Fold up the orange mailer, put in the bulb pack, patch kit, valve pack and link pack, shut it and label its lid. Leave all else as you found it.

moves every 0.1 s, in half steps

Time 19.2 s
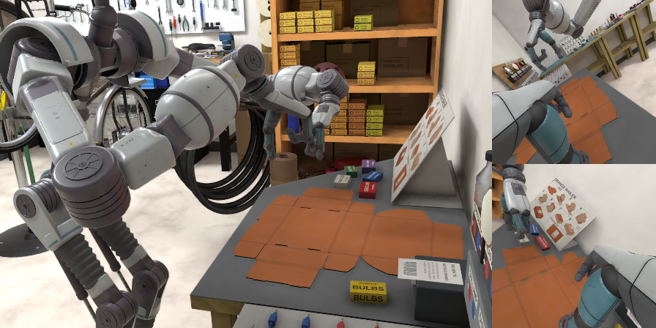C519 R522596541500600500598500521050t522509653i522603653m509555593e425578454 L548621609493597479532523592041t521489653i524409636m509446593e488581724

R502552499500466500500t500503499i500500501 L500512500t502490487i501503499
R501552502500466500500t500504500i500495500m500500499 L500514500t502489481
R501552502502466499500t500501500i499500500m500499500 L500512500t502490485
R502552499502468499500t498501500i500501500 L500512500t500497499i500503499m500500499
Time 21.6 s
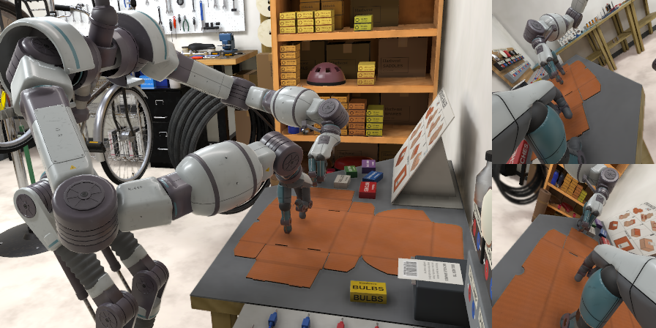C519 R523644543500600500552500585046t521513652i522603653m509555593e419593459 L548647612494598483532518593024t524473634i525411635m509446593e485589721

R500518500 L500520500
L500510500
Rt498500500
hold
Lt501500500
Rt498500500 L502506499
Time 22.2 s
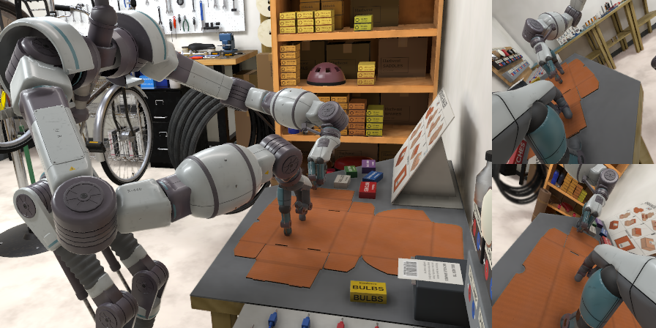C519 R523645543500600500552500585046t520512652i522603653m509555593e418594459 L548649612494598483533518593023t524472633i525411635m509446593e485590721

Rt497501500i499501500 L502510499
Rt497501499 L500512500
hold
L499512498
Rt502499500
L499510498
R502506499t501499501
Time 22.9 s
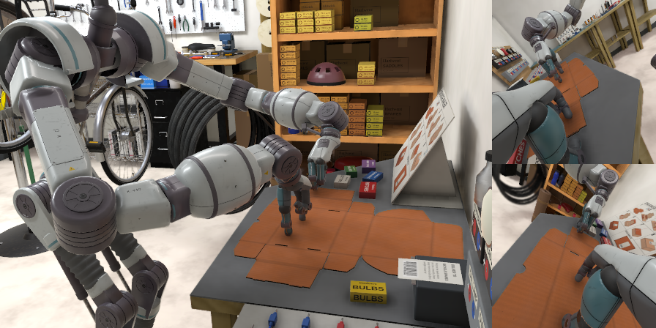C519 R523645543500600501552499586046t519513652i521603653m509555593e418594459 L548649612495599484533517593022t524471632i525411635m509446593e485590721

R502514499 L498508494t501502502
R502522499i501502499 L496506489
R502524499 L493506481
L493508477t501501502
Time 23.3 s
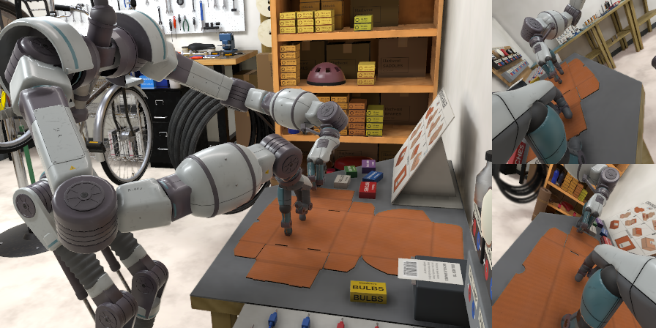C519 R523645544500600499552501585046t519512652i521602652m509555593e419594460 L547649610494599484533517593024t524473633i525411635m509446593e485590720

L492508475
Rt500501500i500503501 L493508477
L495510483
Lt500498500
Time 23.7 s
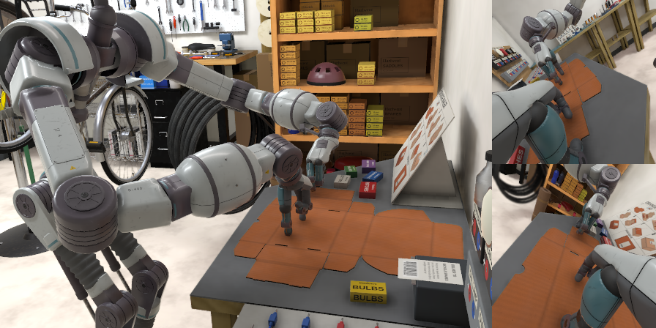C519 R523645544500600500552500585046t519512652i522602652m509555593e419594460 L547649608495599484532517593027t525476635i525411635m509446593e486591719

Lt499497500
Ri500504501 Lt499496499
Rt500502500 Lt499495499
Rt499502500 L498504490t499494499
Rt498502500 L498490490t499493499
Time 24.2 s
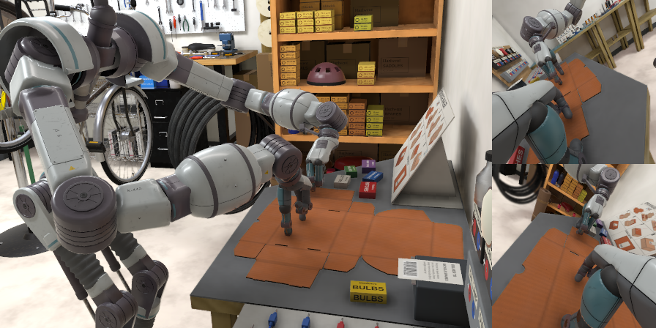C519 R523645544500600500552500585046t519512652i521602653m509555593e418594459 L546649608495599484532516593027t524476634i525411635m509446593e486591719

Rt497502500i500505501 L497474488
Rt496503500 L498460484t500491497e508484503
L496456478
L493458471t500489496
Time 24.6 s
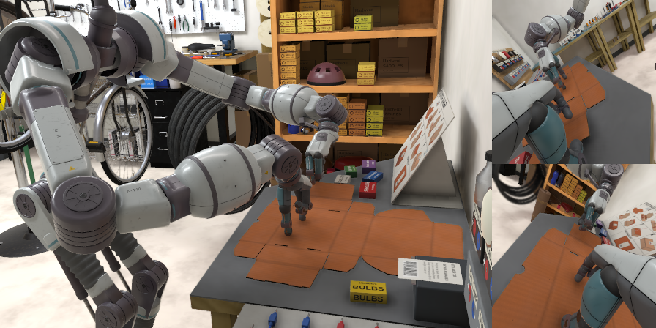C519 R523645544500600501552499585046t519512652i521602654m509555593e418594459 L546642607494598484532517593027t524476635i525411635m509446593e487588720

Rt497504500i500506500 L489462468t500489496
L487468462t500489496
L485474458t500490497
Rt497504500 L487480456
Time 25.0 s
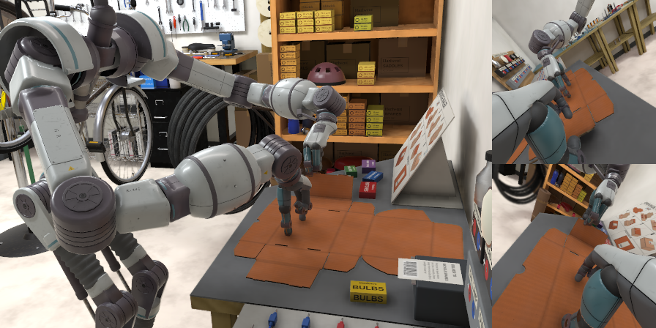C519 R523645543500600500552500585046t519513652i521603653m509555593e418594459 L544634602495598483532517593022t524471631i525411635m509446593e489587719

L487486456t501495500
Ri500505500 L487490456t501498502
L487494456t500504503
L487500456t500507503
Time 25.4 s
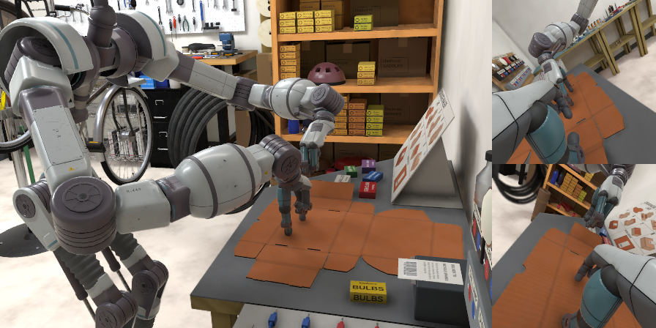C519 R523645543500600500552500585045t519514652i521604653m509555593e418594459 L540631592494598483533518593017t524466632i525411635m509446593e491589714

L490504465e509504484
Rt497504499 L496504480
Lt500502500
hold
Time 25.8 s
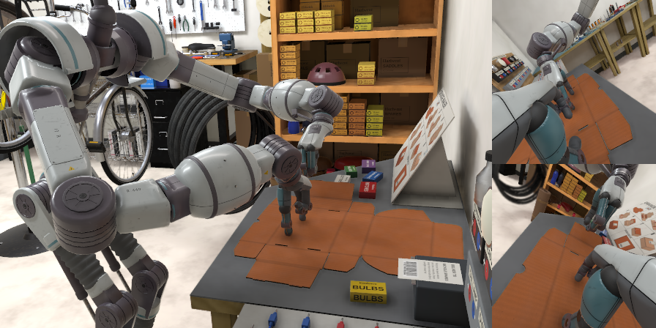C519 R523645543500600500552500585045t518514651i521603653m509555593e418594459 L539631588494598483533518593023t524472633i525411635m509446593e493589712

Rt498504500
hold
hold
L506504500
L506506500
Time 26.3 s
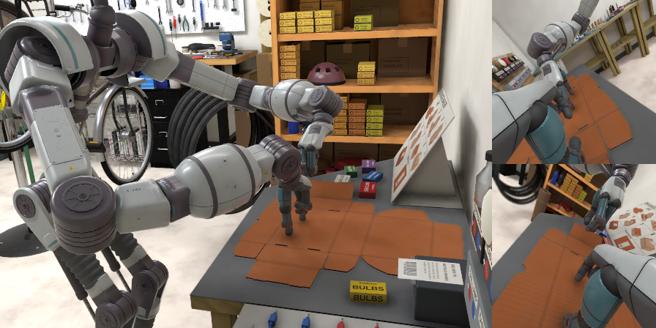C519 R523645543500600500552500585044t518515651i521603653m509555593e418594459 L539631588494598483533518593023t524472633i525411635m509446593e492589712

hold
hold
hold
L519512536
L533522571
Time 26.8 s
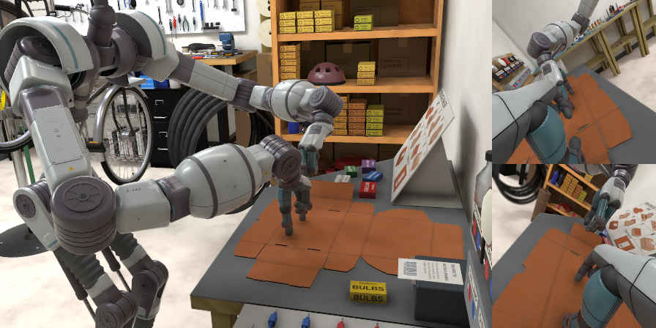C519 R523645543500600500552499585044t518515651i522604653m509555593e418594459 L540632589494598483533518593023t524472633i525411635m509446593e492589713

L541530596
Rt498502501i499504500 L538532590
L532542575
L524554555e486498519
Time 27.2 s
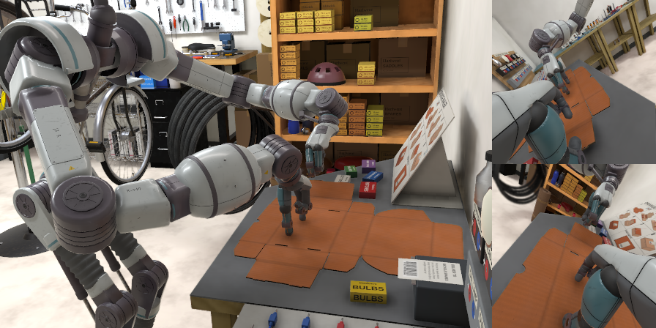C519 R523645543500600500552500585044t517515652i521603653m509555593e418594459 L547638608494598482533519593023t524472633i525411635m509446593e487587721

L516558528
Rt499502500 L508554510
L504546499
L502538495
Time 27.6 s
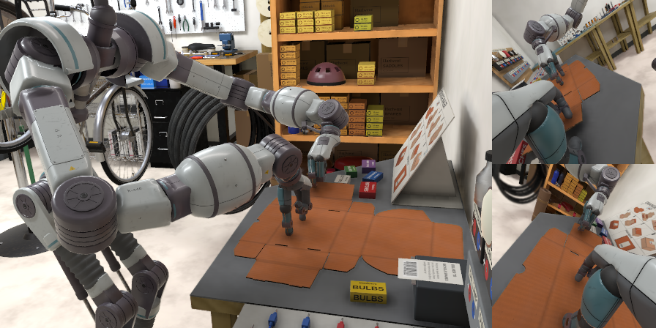C519 R523645543500600500552500585044t518515652i521603653m509555593e418594459 L548648611494598483533518593023t524472633i525411635m509446593e485590721

L501522491
L496514484
R502524499t498501499 L494512479
L493512477
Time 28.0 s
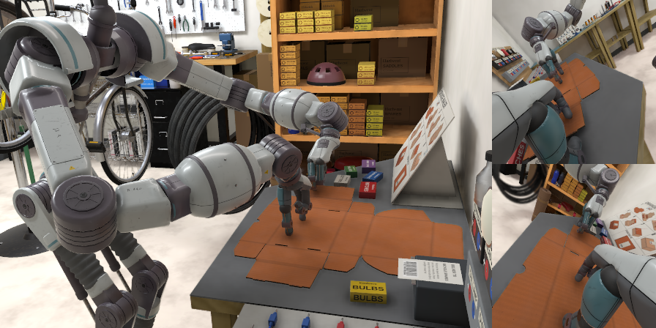C519 R523645543500600500552500585044t517515652i521603653m509555593e418594459 L548649610494599484533517593023t524472632i525411635m509446593e486591720

Ri500505500 L494510479t500500501
L494510481
L496510484
L497510486t500499501
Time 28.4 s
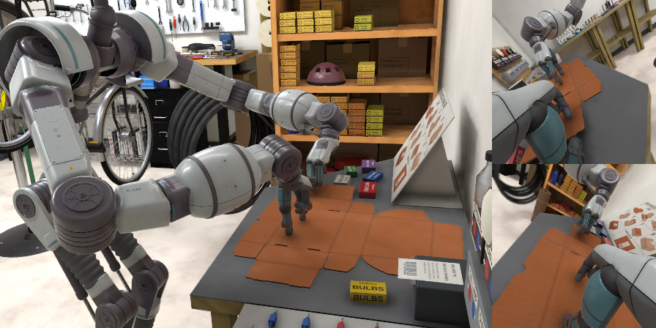C519 R523645543500600500552500585044t517514651i521603653m509555593e418594459 L547649607494599484533517593024t524473633i525411635m509446593e486591719

hold
Ri501504501
Lt500499501
Rt499502501 L501504497
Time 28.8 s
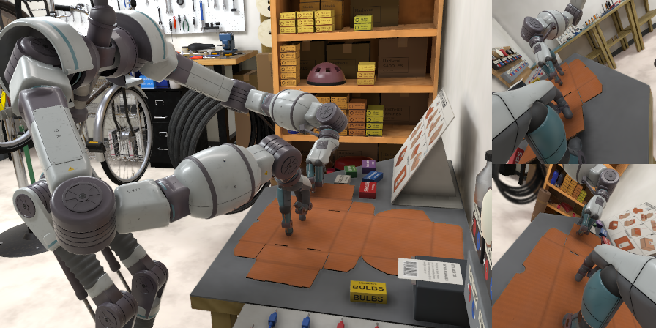C519 R523645543501600501552499585044t517515651i521603653m509555593e418594459 L546649607494599484533517593024t524473633i525411635m509446593e486591718

L501490497i500500501
L500474496
L501460491
Rt498501500 L499458487t500500499e510482503
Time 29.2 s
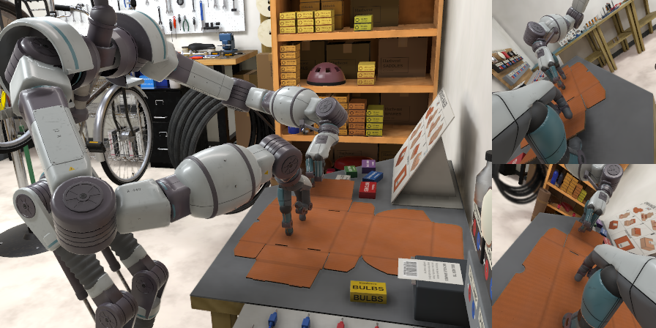C519 R523645543500600500552500585044t518515652i522603653m509555593e418594459 L546644606494598483533518593023t524472634i525411636m509446593e487590719

Ri499504500 L497460482i500500499
L494462479
L491466473
L492470469
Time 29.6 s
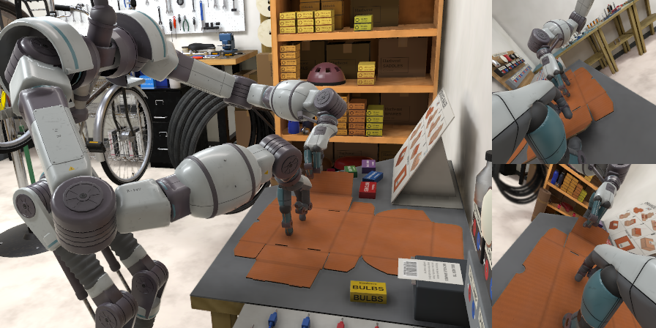C519 R523645543500600500552500585044t517515652i521603653m509555593e418594459 L544636602494598483533518593023t524472633i525411635m509446593e489588718

Rt498501500 L490476465
L489480461
L485486458
L487494456
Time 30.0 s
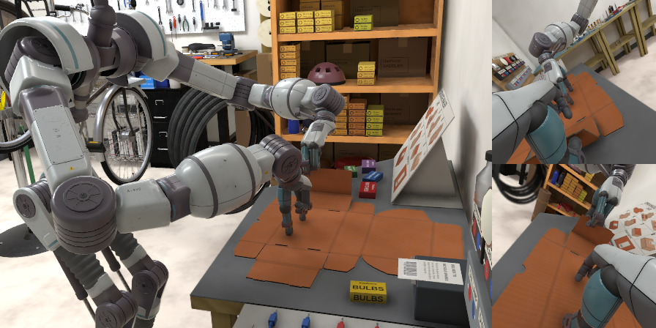C519 R523645543500600500552500585044t517515652i521603653m509555593e418594459 L541631593494598483533518593023t524472633i525411635m509446593e491588715

Rt498501500 L487504456
L490506463
hold
Rt498500500
